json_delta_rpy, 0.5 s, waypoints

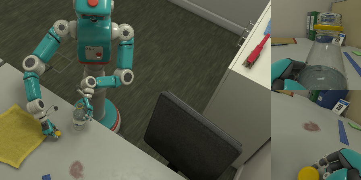R 483 -163 770, 0 51 -86, 99 11 6, 16, tips 10 12 82, 9 46 83, 4 30 42, -7 28 37, -15 28 34. L 443 -58 861, 66 -59 -46, -71 -69 -12, 49, tips 12 7 81, 14 -53 83, 3 -52 84, -8 -51 81, -20 -71 66. Camera 1154 13 2029, -59 13 -80, 7 99 11

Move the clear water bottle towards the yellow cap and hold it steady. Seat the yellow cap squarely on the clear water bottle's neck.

{"right": {"position": {"x": -0.9, "y": 8.7, "z": -9.9}, "rotation": {"roll": 11.0, "pitch": 4.6, "yaw": -3.5}, "grip": 0.01, "thumb": {"thumb_x": 0.0, "thumb_y": 15.0, "thumb_z": -3.0}, "index": {"index_x": 2.2, "index_y": -14.7, "index_z": -4.1}, "middle": {"middle_x": 0.0, "middle_y": 0.0, "middle_z": -0.1}, "ring": {"ring_x": 0.0, "ring_y": 1.0, "ring_z": 0.0}, "little": {"little_x": 0.2, "little_y": 0.0, "little_z": 0.0}}, "left": {"position": {"x": 0.6, "y": 0.8, "z": -0.4}, "rotation": {"roll": -0.1, "pitch": 0.2, "yaw": 0.8}, "grip": 0.54, "thumb": {"thumb_x": -3.4, "thumb_y": -18.4, "thumb_z": 2.0}, "index": {"index_x": -0.5, "index_y": 9.4, "index_z": -1.2}, "middle": {"middle_x": 0.1, "middle_y": 11.9, "middle_z": -3.0}, "ring": {"ring_x": 0.4, "ring_y": 4.4, "ring_z": -1.1}}}
